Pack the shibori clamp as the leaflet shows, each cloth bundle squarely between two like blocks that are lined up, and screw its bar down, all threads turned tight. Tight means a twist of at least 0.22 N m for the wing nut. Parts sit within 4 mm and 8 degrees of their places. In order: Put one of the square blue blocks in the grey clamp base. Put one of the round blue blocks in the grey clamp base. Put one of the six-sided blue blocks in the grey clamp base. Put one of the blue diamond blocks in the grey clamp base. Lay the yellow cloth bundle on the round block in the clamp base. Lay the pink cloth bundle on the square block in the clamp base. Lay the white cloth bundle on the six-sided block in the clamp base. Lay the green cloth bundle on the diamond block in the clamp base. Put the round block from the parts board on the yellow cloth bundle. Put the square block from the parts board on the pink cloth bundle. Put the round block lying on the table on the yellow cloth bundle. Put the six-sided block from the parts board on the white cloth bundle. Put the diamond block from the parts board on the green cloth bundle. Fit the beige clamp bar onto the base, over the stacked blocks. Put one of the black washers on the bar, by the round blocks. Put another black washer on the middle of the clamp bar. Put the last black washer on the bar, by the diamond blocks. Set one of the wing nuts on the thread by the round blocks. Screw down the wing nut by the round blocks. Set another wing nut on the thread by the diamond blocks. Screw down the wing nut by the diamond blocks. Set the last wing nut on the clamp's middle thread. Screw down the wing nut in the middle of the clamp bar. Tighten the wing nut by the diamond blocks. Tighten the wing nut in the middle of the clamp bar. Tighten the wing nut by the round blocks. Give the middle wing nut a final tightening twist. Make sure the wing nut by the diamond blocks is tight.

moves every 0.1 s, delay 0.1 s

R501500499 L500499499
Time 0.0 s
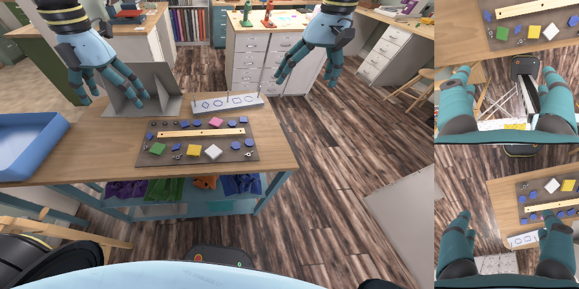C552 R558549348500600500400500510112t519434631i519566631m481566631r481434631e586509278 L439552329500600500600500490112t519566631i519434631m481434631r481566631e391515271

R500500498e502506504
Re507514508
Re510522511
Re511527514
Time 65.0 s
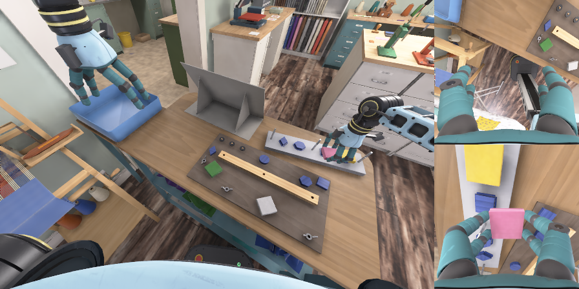C552 R616621340499600499478499402051t518467631i519534631m481534631r481467631e620551263 L439552329500600500600500490112t519566631i519434631m481434631r481566631e391515272

R518510527501511499500
hold
R503503507
hold
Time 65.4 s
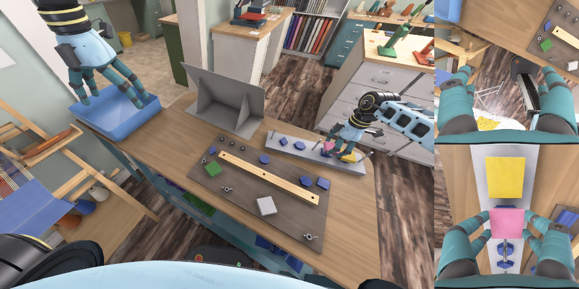C552 R622624348499600499466499406051t518467631i519534631m481534631r481467631e613553273 L439552329500600500600500490112t519566631i519434631m481434631r481566631e391515271

hold
hold
R498505499500500499500
R498510499
R498512499
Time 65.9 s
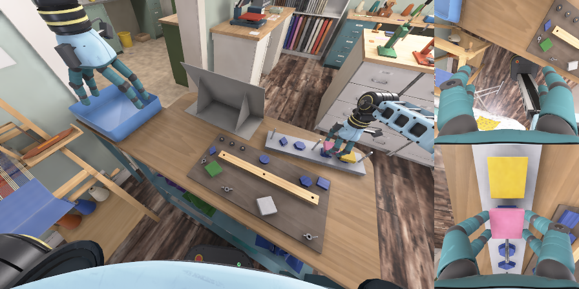C552 R622625349499600500466500406051t518467631i519534631m481534631r481467631e613554274 L439552329500600500600500490112t519566631i519434631m481434631r481566631e391515271

R499511499
R499509499
R499507499t500506499i500489498m500490498r500510498
Rt500502500i500496500m500497500r500503500
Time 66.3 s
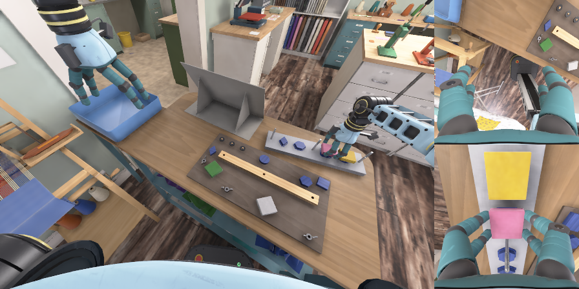C552 R622628349500600500466500406051t518467631i519534631m481534631r481467631e612555274 L439552329500600500600500490112t519566631i519434631m481434631r481566631e391515271

Rt500499500i500501500m500501500r500499500
Rt500497500i500503500m500503500r500497500
Rt500496500i500504500m500504500r500496500
hold
Rt500497500r500497500
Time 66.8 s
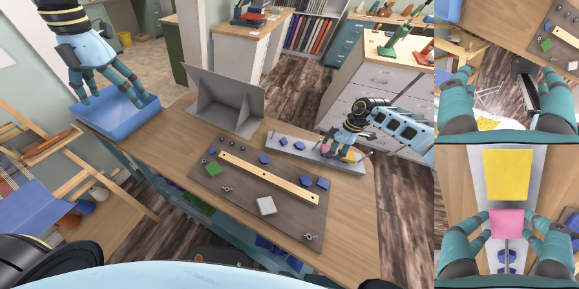C552 R621630349500600500466500406057t518464631i519537631m481536631r481464631e612556275 L439552329500600500600500490112t519566631i519434631m481434631r481566631e391515271

hold
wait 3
R500489499
R499478498r500501500
R495470495500499500500
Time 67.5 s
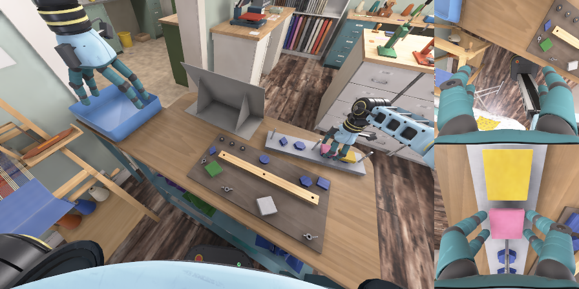C552 R621629349500600500466500406061t518461631i519539631m481538631r481461631e612556275 L439552329500600500600500490112t519566631i519434631m481434631r481566631e391515271

R489467491500498500500t500498500i500502500m500503500r500498500
R477465483500497500500
R465466475500495500500i500502500m500502500
R451477464500492500500
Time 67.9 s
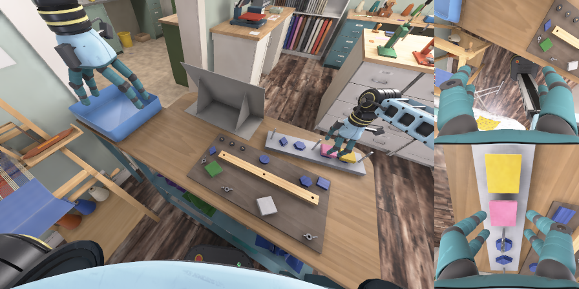C552 R619620347500600500468500405064t518460631i519540631m481540631r481461631e615551271 L439552329500600500600500490112t519566631i519434631m481434631r481566631e391515271

R440490456500489500500r500499500
R433504450499486501500
R430511449499485501500e509499479
R429516448499484501500
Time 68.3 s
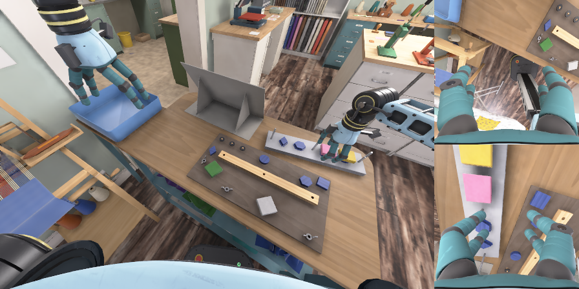C552 R605614337502600501476501403065t518459631i519541631m481541631r481460631e621549261 L439552329500600500600500490112t519566631i519434631m481434631r481566631e391515271

R429517448499483501500
R429518447499483501500
R429518447498483502500
R429518447498484502500
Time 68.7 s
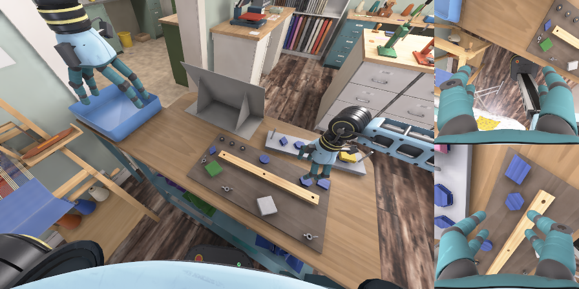C552 R580619319502600501495501400065t518459631i519541631m481541631r481459631e623549257 L439552329500600500600500490112t519566631i519434631m481434631r481566631e391515272

R430517448499485502500
R435516452499487501500e486506528
R442514456499489501500e482507531
R452512463499491501500e483505529
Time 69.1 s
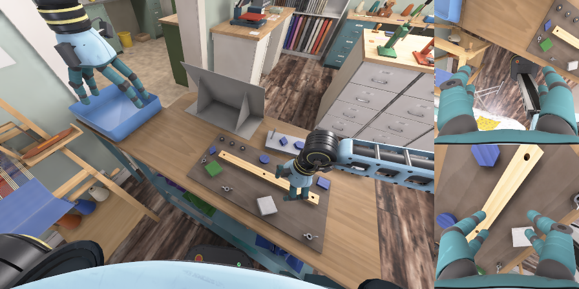C552 R561624305501600501510501401065t518459631i519541631m481541631r481459631e621551263 L439552329500600500600500490112t519566631i519434631m481434631r481566631e391515272

R462509471
R476506481500496501500
hold
hold
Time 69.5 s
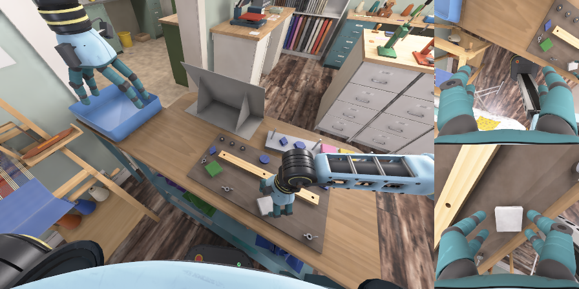C552 R545628293501600500520500402065t518459631i519541631m481541631r481459631e615553271 L439552329500600500600500490112t519566631i519434631m481434631r481566631e391515272

R499500498
hold
hold
R500507499499500501500
R500515499
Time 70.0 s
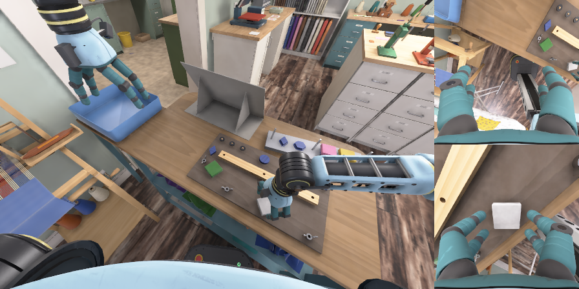C552 R544629292501600500521500402065t518459631i519541631m481541631r481459631e615553272 L439552329500600500600500490112t519566631i519434631m481434631r481566631e391515272

R500519499
R501519499t500506500i500495500m500495500r500505500
R500514499
R500509499m500495500r500505500
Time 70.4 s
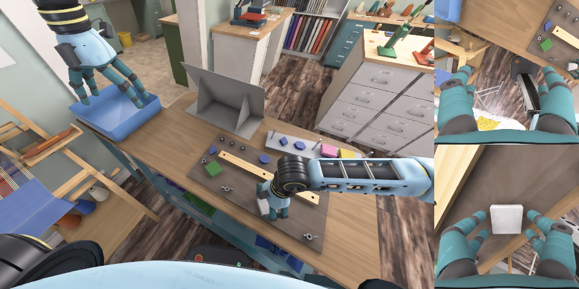C552 R544634292500600499520499402064t518460631i519540631m481540631r481460631e614556272 L439552329500600500600500490112t519566631i519434631m481434631r481566631e391515272

R500505499t500504500i500495500m500495500r500505500
Rt500503500i500495500m500495500r500505500
Rt500510499i500485498m500485498r500515498
Rt500517497i500474494m500475494r500525494
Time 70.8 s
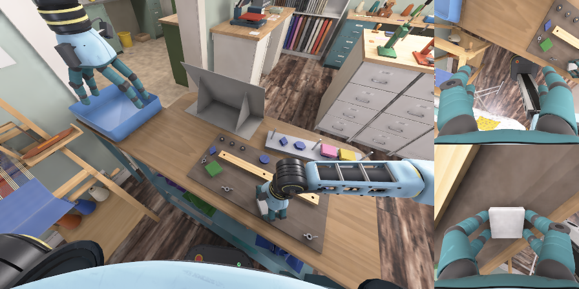C552 R544636292500600499520499402052t518466631i519535631m481534631r481466631e614557272 L439552329500600500600500490112t519566631i519434631m481434631r481566631e391515272

Rt500519496i500471492m500471492r500528492
Rt500516497i500475494m500475494r500524494
R501494500t500512498i500481496m500482496r500518496
R503483503500501500500t500509498i500485497m500485497r500514497
R511477513500503500500t500508499i500487498m500487498r500512498
R522478527500505500500t500507499i500488498m500488498r500511498
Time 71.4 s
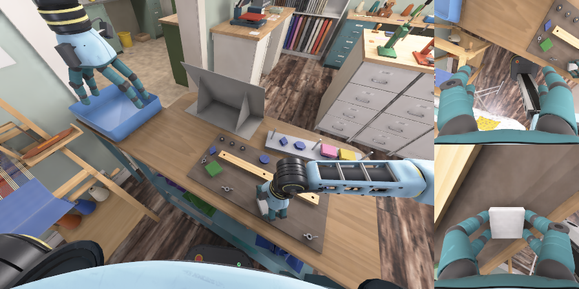C552 R544635292500600500520500402051t518467631i519534631m481534631r481467631e614556272 L439552329500600500600500490112t519566631i519434631m481434631r481566631e391515272

R534484543500509500500t500508499
R544488555500512500500i500487498m500487498r500512498e507489490
R550490563500515500500t500509499i500486498m500486498r500513498
R553492566501517500500r500514498
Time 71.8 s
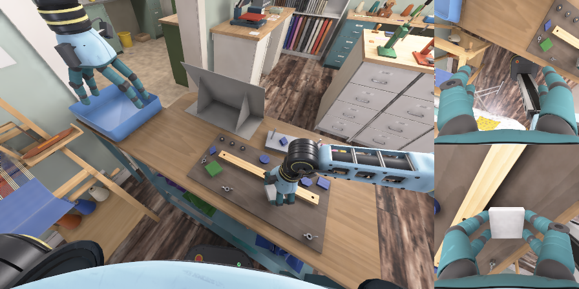C552 R553629304500600499512499401051t518467631i519534631m481534631r481466631e617553268 L439552329500600500600500490112t519566631i519434631m481434631r481566631e391515272

R553493567501519499500
R553494568501519499500r500513498
R553494568501519499500
R554495568501519499500
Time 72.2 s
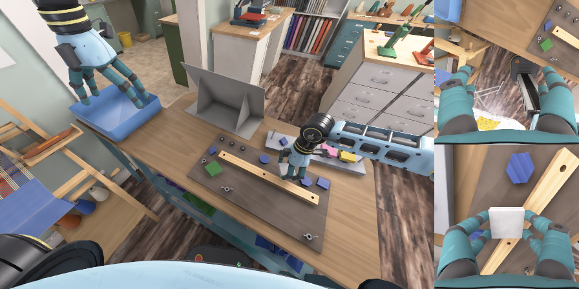C552 R569627325499600499493499400051t518467631i519534631m481534631r481467631e617552269 L439552329500600500600500490112t519566631i519434631m481434631r481566631e391515271

R551495565501517499500
R547496559502515499500
R540496550502512499500
R532497540502509499500
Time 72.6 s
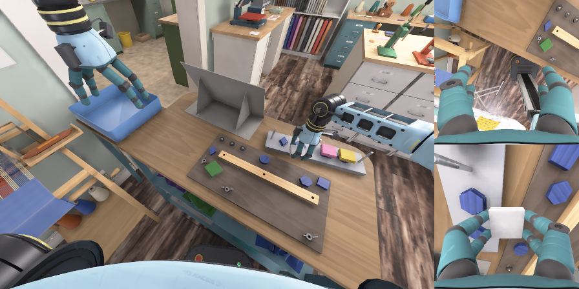C552 R586625347499600498474498403051t518467631i519534631m481534631r481467631e610553277 L439552329500600500600500490112t519566631i519434631m481434631r481566631e391515271

R522498528
R513499516
R505499507
Rt500508499i500487498m500487498r500512498
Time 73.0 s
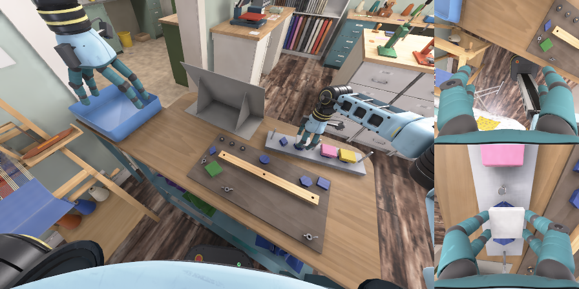C552 R594625358499600499467499406051t518467631i519534631m481534631r481467631e604554283 L439552329500600500600500490112t519566631i519434631m481434631r481566631e391515271

hold
hold
R500505499
R500510499
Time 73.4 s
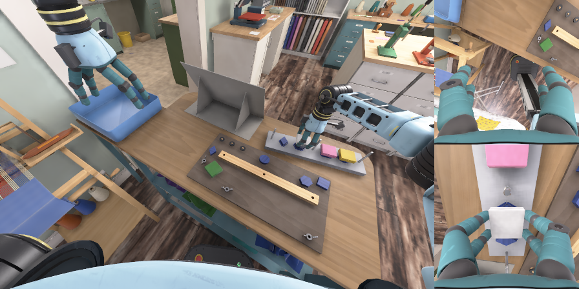C552 R595625358500600500466500406051t518467631i519534631m481534631r481467631e603554283 L439552329500600500600500490112t519566631i519434631m481434631r481566631e391515271

R500513498
R500512498
R500509498
R500506499t500507499i500490498m500490498r500510498
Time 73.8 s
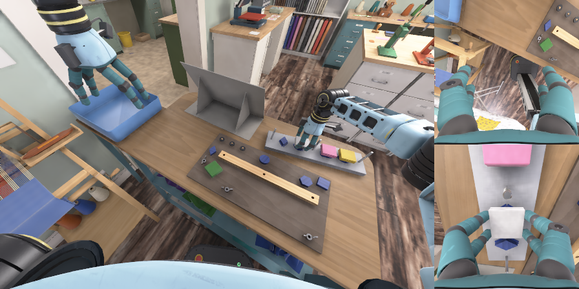C552 R595628358500600500466500406051t518467631i519534631m481534631r481467631e603556284 L439552329500600500600500490112t519566631i519434631m481434631r481566631e391515271

Rt500502500i500497500m500497500r500503500
Rt500499500i500501500m500501500r500499500
Rt500497500i500503500m500503500r500497500
Rt500495500i500504500m500504500r500495500
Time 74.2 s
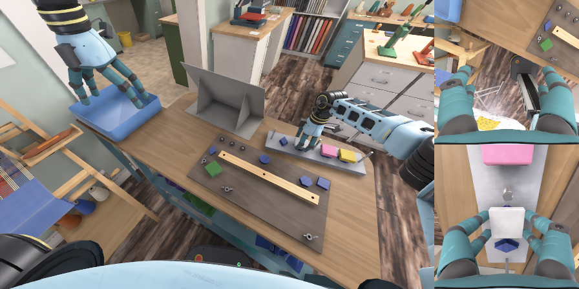C552 R595630358500600500466500406054t518466631i519536631m481535631r481465631e602557284 L439552329500600500600500490112t519566631i519434631m481434631r481566631e391515271

Rr500496500
hold
hold
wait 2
R500489498 L497500497
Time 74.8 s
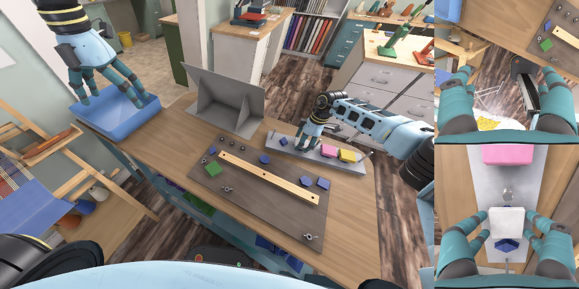C552 R595630358500600500466500406061t518461631i519539631m481539631r481461631e602557284 L439552329500600500600500490112t519566631i519434631m481434631r481566631e391515271

R498480498i500499500 L493500495
R491473496500501499500 L488499492
R481473493500503499500e504484498 L484499490e489515496
R464479488500505500500 L481499489e487519496
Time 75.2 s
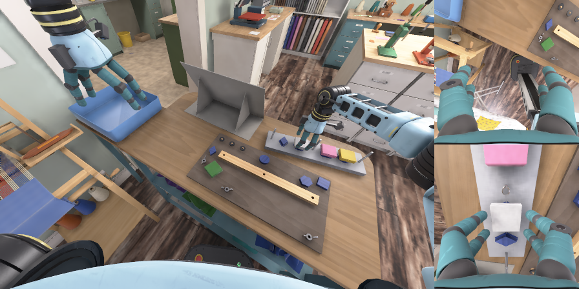C552 R594625358500600500466500406061t518461631i519539631m481539631r481461631e603555283 L437552328500600500600500490112t519566631i519434631m481434631r481566631e390516270

R448485484500507500500t500498500i500503500m500502500r500498500 L479500489
R433490480500510501500 L478500488
R423493476500512501500m500502500r500498500 L477500487
R417498474500514501500 L477499487
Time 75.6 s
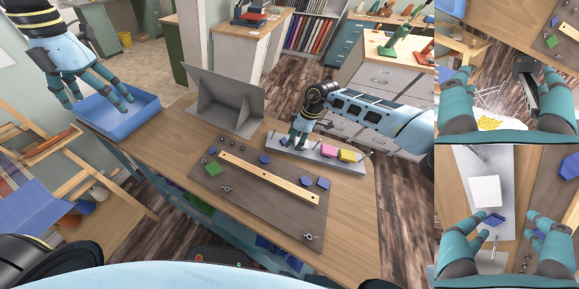C552 R580620354501600501460501408064t518460631i519540631m481540631r481460631e604550282 L431552324500600500600500490112t519566631i519434631m481434631r481566631e385522268

R415503473499515501500 L478499487
R413508473499516501500 L479500488
R414511474499517501500 L481500489
R413513473500517501500e459504525 L484500490
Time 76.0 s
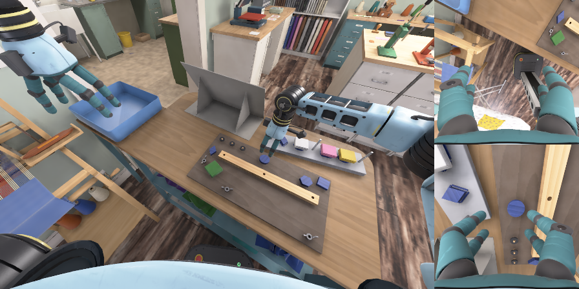C552 R551620345501600500444501417065t518460631i519541631m481541631r481459631e600550287 L423552320500600500600500490112t519566631i519434631m481434631r481566631e382527264

R414513473500517501500 L487499491
R415513473500516501500 L492499494
R417513474500515501500 L496499496
R422512475500513501500
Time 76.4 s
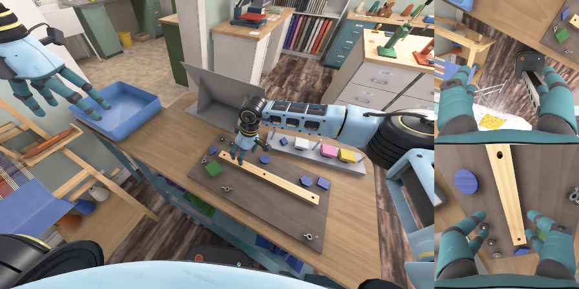C552 R527624338501600500431501428065t518460631i519541631m481541631r481459631e586551294 L419552318500600500600500490112t519566631i519434631m481434631r481566631e380531262

R429511478500511501500
R442508481500508501500
R455506485500506501500
R472504489
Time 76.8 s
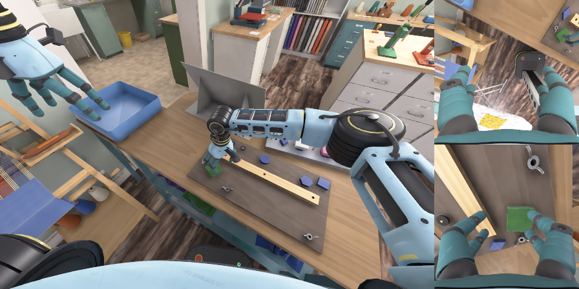C552 R502628330501600499421501438065t518460631i519541631m481541631r481459631e570554298 L419552318500600500600500490112t519566631i519434631m481434631r481566631e380531262

R486502494
R495500497501500501500
hold
hold
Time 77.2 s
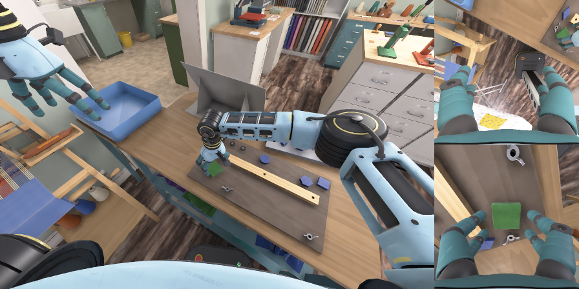C552 R496629329501600500420500440065t518460631i519541631m481541631r481459631e564555299 L419552318500600500600500490112t519566631i519434631m481434631r481566631e380531262

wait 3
L502499498
L502499497
hold
hold
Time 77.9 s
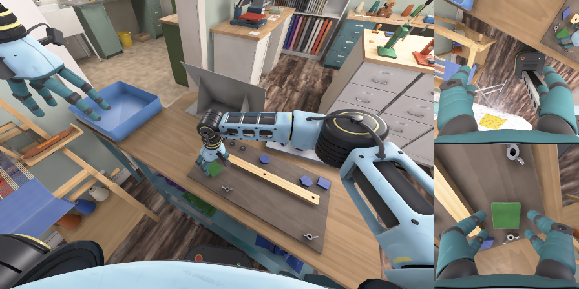C552 R496629329501600500420500440065t518460631i519541631m481541631r481459631e564555299 L419552318500600500600500490112t519566631i519434631m481434631r481566631e380531262

hold
L501499499
hold
R501504499
R502511499
R502516498
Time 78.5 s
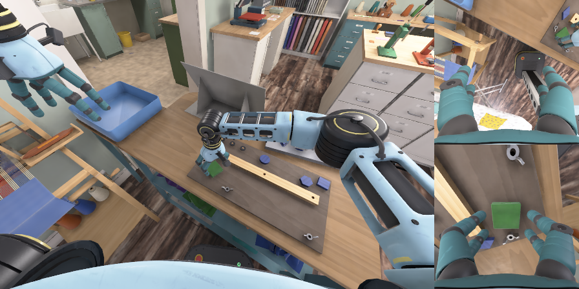C552 R496629329501600500420500440065t518460631i519541631m481541631r481459631e564555299 L419552318500600500600500490112t519566631i519434631m481434631r481566631e380531262

R502518498
R502515498t500505500i500495500m500495500r500505500
R501511499
R501507499t500505500m500495500r500505500
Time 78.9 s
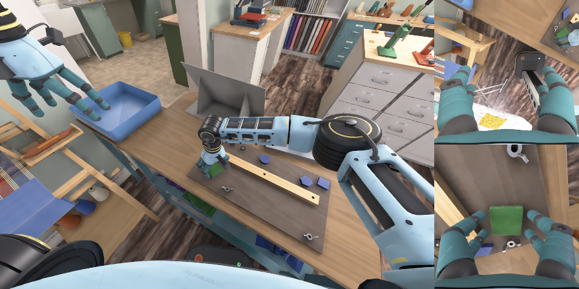C552 R496635329501600500420500440064t518460631i519541631m481540631r481460631e564558298 L419552318500600500600500490112t519566631i519434631m481434631r481566631e380531262

Rt500505500i500495500m500495500r500505500
Rt500502500i500497500m500497500r500503500
Rt500508499i500487498m500487498r500513498
Rt500515497i500476495m500476495r500524495
Rt500520495i500470491m500470491r500530491
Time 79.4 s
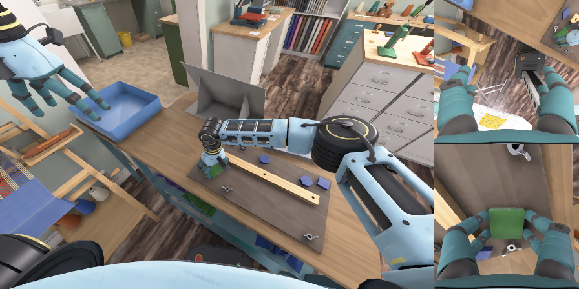C552 R496636329501600500420500440052t518467631i519534631m481534631r481466631e563559298 L419552318500600500600500490112t519566631i519434631m481434631r481566631e380531262

R501497499t500516497i500475494m500475494r500525494
R504488500t500513497i500479495m500479495r500520495
R509479502500499501500t500510499i500483497m500483497r500517497
R525477506500497501500t500509499i500485497m500485497r500514497
R542480510500494500500t500508499i500487498m500486498r500513498
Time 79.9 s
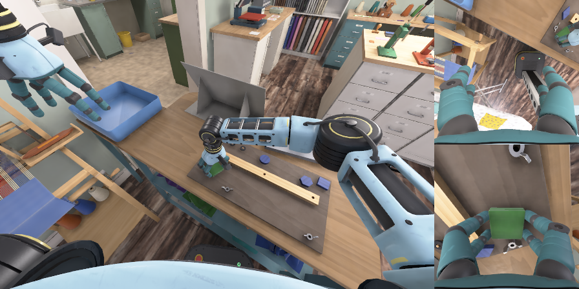C552 R497634329500600500420500440050t518467630i519534631m481533631r481467631e565558298 L419552318500600500600500490112t519566631i519434631m481434631r481566631e380531262

R561485512500491500500t500508499m500487498r500513498
R573489511500488500500
R581491509499486500500
R584492507499484499500e558488477
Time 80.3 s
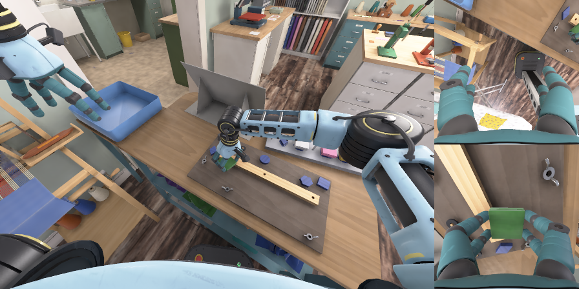C552 R510629332500600500425500434051t518467631i519534631m481534631r481466631e579554296 L419552318500600500600500490112t519566631i519434631m481434631r481566631e380531262

R585491508499483499500
R584491511500483499500
R582491519500483499500
R580493527500483499500
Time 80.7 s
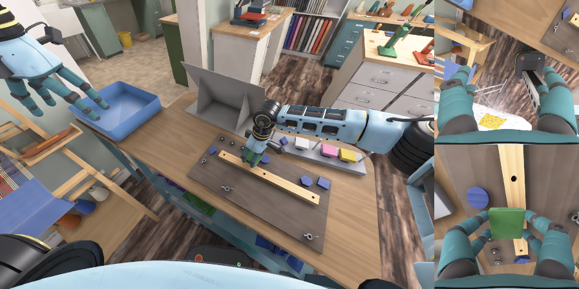C552 R539625336500600500439500421051t518467631i519534631m481534631r481466631e597550289 L419551318500600500600500490112t519566631i519434631m481434631r481566631e380531262

R575493537500483499500
R569494545500484499500
R559497549500486499500
R548501548500489499500
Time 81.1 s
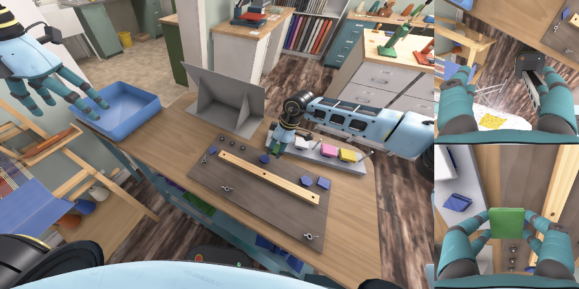C552 R563623347499600500455500411051t518467631i519534631m481534631r481466631e603550284 L419551318500600500600500490112t519566631i519434631m481434631r481566631e379531262

R537503542501492499500
R527503534501494499500
R516502522
hold
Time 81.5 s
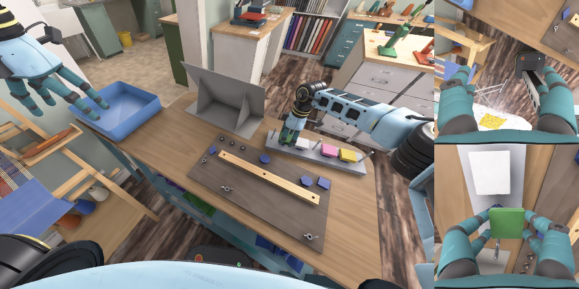C552 R577623361499600499465499406051t518467631i519534631m481534631r481466631e596553289 L419551318500600500600500490112t519566631i519434631m481434631r481566631e380531262

hold
hold
hold
R500500499
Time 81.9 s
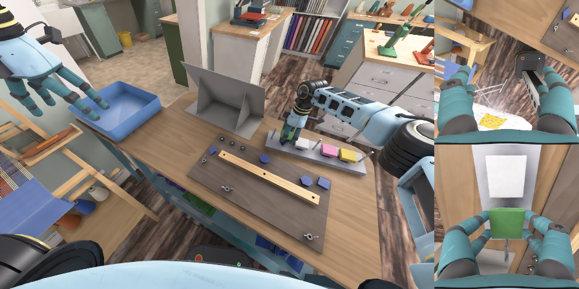C552 R578624364500600499466500406051t518467631i519534631m481534631r481466631e593554290 L419551318500600500600500490112t519566631i519434631m481434631r481566631e380531262

R500503499
R500509499
R500512499
R500513499
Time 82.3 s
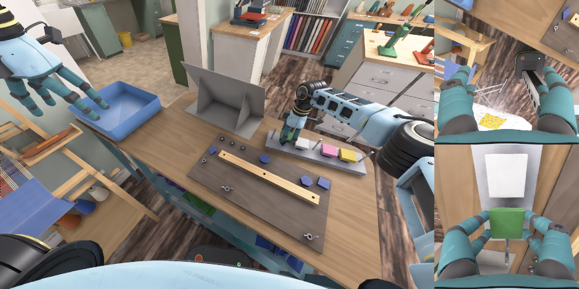C552 R578625364500600500466500406051t518467631i519534631m481534631r481466631e593554290 L419551318500600500600500490112t519566631i519434631m481434631r481566631e380531262

R500511499
R500508498
R501505498t500504499i500493499m500493499r500507499
Rt500499500i500499500m500499500r500499500
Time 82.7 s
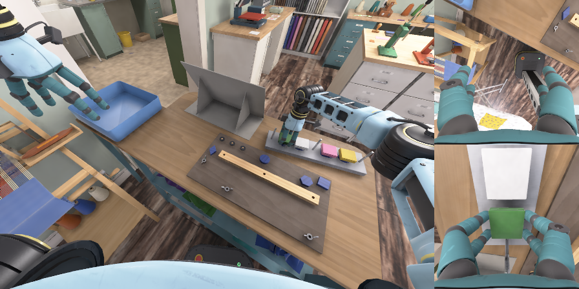C552 R578629364500600500466500406051t518467631i519534631m481534631r481466631e592556291 L419551318500600500600500490112t519566631i519434631m481434631r481566631e380531262

Rt500498500i500502500m500502500r500498500
Rt500496500i500504500m500504500r500496500
Ri500504500m500504500
Rt500497500r500497500
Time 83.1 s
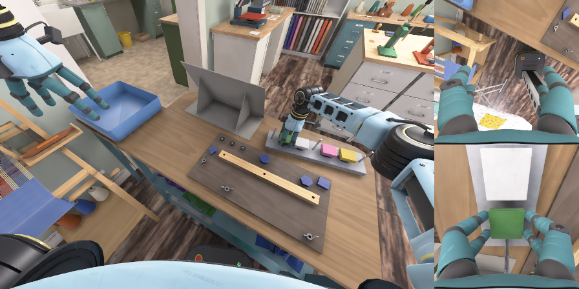C552 R578629364500600500466500406057t518464630i519537631m481536631r481463631e592557291 L419551318500600500600500490112t519566631i519434631m481434631r481566631e380531262

R500499499m500502500
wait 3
R500489499
R500479498i500499500r500501500
R496470495
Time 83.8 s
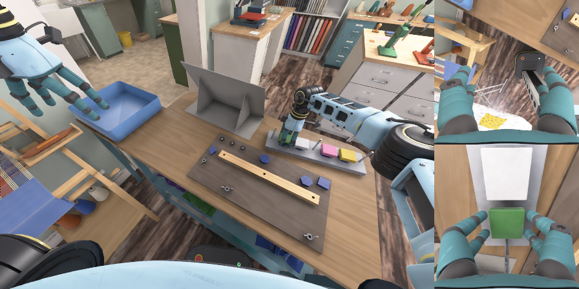C552 R578629365500600500466500406061t518462631i519539631m481538631r481461631e592556291 L419551318500600500600500490112t519566631i519434631m481434631r481566631e380531262

R490468489t500505501i500495500m500495500r500505500
R479466480r500505500
R469469470t500505500i500495500m500495500r500505500
R460485462500500501500t500505500i500495500m500495500r500505500e517484489
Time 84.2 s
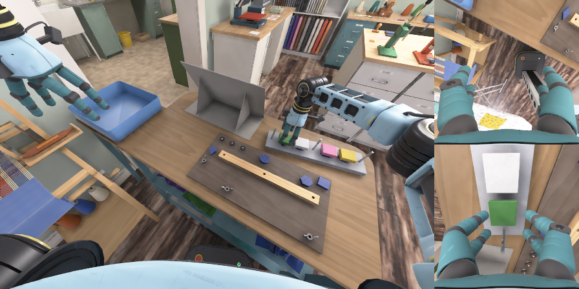C552 R575619362501600500466501406055t518465631i519536631m481536631r481464631e596551289 L419551318500600500600500490112t519566631i519434631m481434631r481566631e380531262

R455505458t500505500i500495500m500495500r500505500e513494491
R455524458t500503500
R458534461t500509498i500486497m500486497r500514497
R465534468t500504499i500494499m500494499r500506499
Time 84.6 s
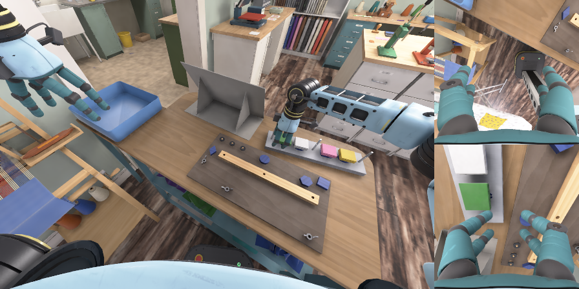C552 R562618351501600501466501406044t518470631i519531631m481531631r481469631e601548285 L419552318500600500600500490112t519566631i519434631m481434631r481566631e380531262

R473528474t500499500i500501500m500501500r500499500
R483518483
R491509490r500495501
hold
